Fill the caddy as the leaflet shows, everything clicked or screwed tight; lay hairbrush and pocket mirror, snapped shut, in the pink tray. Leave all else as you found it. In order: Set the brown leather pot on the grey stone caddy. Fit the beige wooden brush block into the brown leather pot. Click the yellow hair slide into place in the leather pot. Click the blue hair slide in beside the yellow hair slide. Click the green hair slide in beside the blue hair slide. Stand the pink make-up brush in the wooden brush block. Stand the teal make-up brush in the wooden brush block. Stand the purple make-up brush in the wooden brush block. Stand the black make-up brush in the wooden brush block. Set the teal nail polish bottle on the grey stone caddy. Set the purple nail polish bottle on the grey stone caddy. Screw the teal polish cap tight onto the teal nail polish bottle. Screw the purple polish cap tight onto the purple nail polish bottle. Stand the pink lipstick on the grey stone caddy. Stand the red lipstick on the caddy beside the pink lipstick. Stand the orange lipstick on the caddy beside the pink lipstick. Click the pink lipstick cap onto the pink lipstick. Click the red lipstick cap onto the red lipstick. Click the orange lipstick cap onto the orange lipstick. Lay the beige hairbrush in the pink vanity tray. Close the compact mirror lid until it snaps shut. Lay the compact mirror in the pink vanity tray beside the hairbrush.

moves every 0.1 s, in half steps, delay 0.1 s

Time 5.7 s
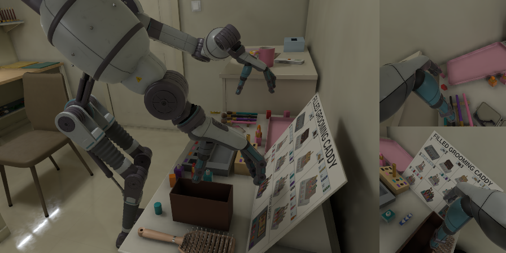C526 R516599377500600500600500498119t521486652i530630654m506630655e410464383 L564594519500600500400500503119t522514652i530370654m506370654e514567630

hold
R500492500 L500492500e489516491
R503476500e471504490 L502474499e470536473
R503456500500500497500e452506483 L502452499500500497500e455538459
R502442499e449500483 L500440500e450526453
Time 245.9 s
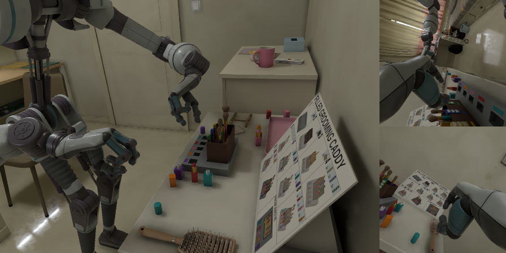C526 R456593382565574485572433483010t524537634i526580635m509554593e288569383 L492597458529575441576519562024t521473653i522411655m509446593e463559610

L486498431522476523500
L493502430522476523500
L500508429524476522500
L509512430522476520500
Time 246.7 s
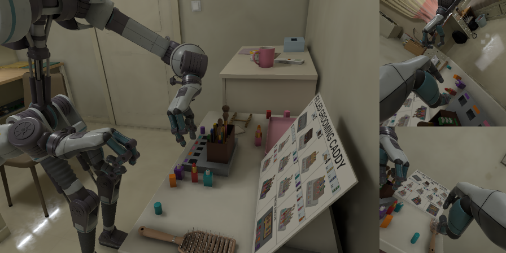C526 R456593382565574485572433483010t524537634i526580635m509554593e288569383 L492602431516596478545513588024t521473653i522411655m509446593e478562574

L540530442519480516500e518490416
L541532449514482514500
L540528458512486511500
L536524465511488509500
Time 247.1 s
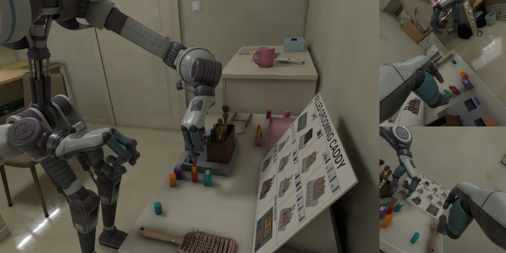C526 R456593382565574485572433483010t524537634i526580635m509554593e288569383 L499608419505600493531505595024t521473653i522411655m509446593e482560556

L528518471508490506500
L517512483505494503500
L508506494
hold
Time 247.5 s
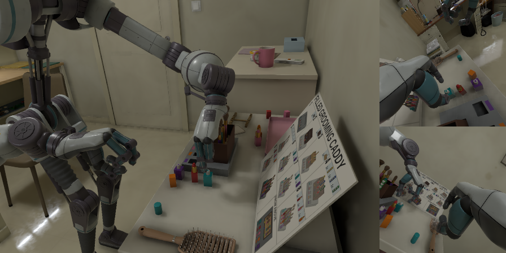C526 R456593382565574485572433483010t524537634i526580635m509554593e288569383 L505612413499600500524500597024t521473653i522411655m509446593e482559546

hold
hold
hold
L500518500
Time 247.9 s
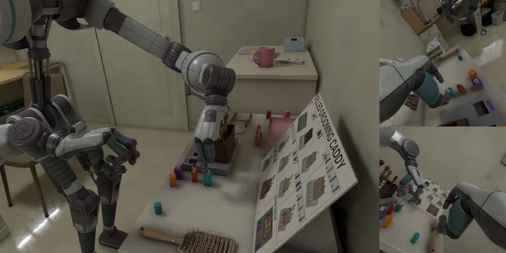C526 R456593382565574485572433483010t524537634i526580635m509554593e287569383 L505612413500600500524500597024t521473653i522411655m509446593e483559545

L502536499
L500546500
L502540499
L501532502
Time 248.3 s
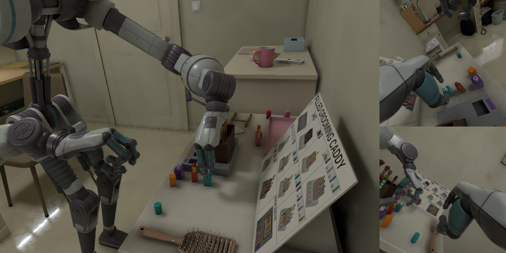C526 R456593382565574485572433483010t524537634i526580635m509554593e287569383 L505618413500600500524500597024t521473653i522411655m509446593e481561545

L500526500
L500516500
hold
hold
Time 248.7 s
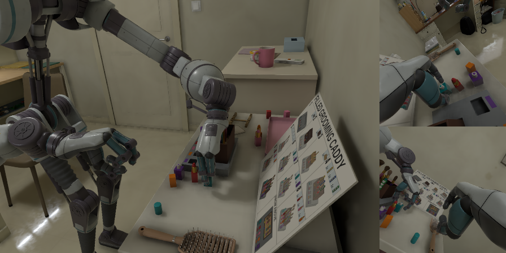C526 R456593382565574485572433483010t524537634i526580635m509554593e288569383 L505624413500600500524500597024t521473653i522411655m509446593e479563544

hold
Lt500497500i500502500
Lt500494500i500505500
hold
Lt500496500i500505500
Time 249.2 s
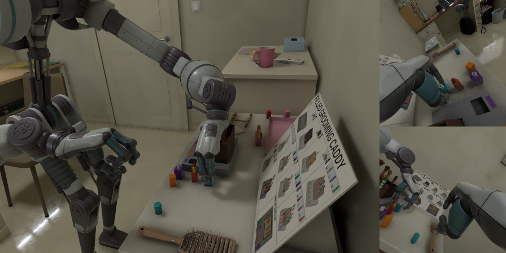C526 R456593382565574485572433483010t524537634i526580635m509554593e288569383 L505624413500600500524500597019t521469653i522414655m509446593e479563544

Lt500496500i501505500
Li501505500
Lt500496500i501505500
Lt500496500i500505500
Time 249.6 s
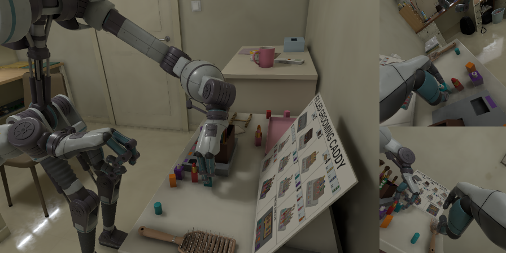C526 R456593382565574485572433483010t524537634i526580635m509554593e287569383 L505624413500600500524500597012t521465653i523420655m509446593e479563544

Lt500499500i500501500
Lt500496499i500504499m500500499
Lt500493498i501508498m500501496
Lt501491497i502509497
Lt501490497i502510497m500500496
Lt501490498m500500496
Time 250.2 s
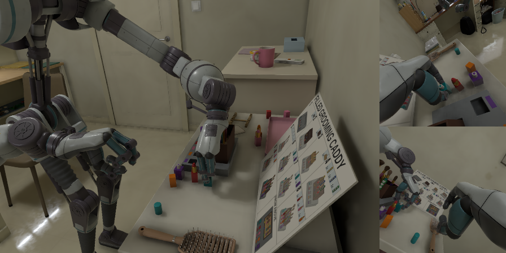C526 R456593382565574485572433483010t524537634i526580635m509554593e287569383 L505624413500600500524500597009t521464653i524422655m509446589e479563544

Lm500500496
Lm500500496
hold
L500496500m500500496
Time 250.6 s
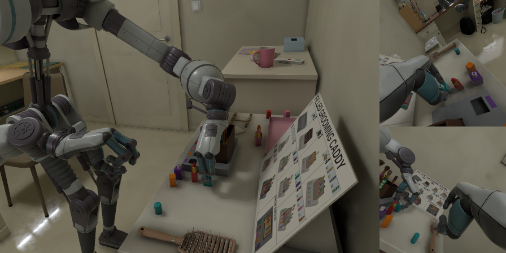C526 R456593382565574485572433483010t524537634i526580635m509554593e287569383 L505624413500600500524500597009t521464653i524422655m509446584e479563544

L500480500
L500460500
L500438503m500499498e520472512
L501422507
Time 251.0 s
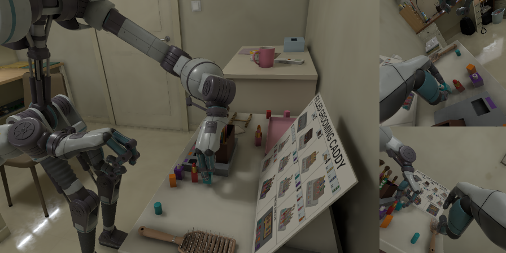C526 R456593382565574485572433483010t524537634i526580635m509554593e288569383 L505620413500600500524500597009t521463653i524422655m509446581e480562544

L503406519
L500402531500502500500
L503408553
L501424572
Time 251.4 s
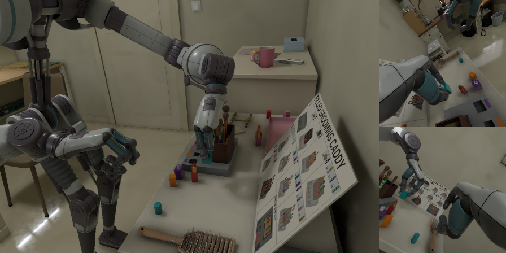C526 R456593382565574485572433483010t524537634i526580635m509554593e287569383 L506602417501600500524500597009t521463653i524422655m509445579e485555550

L504446594
L504466604e501482597
L504484610e492486601
L503494612501502502500e484488602
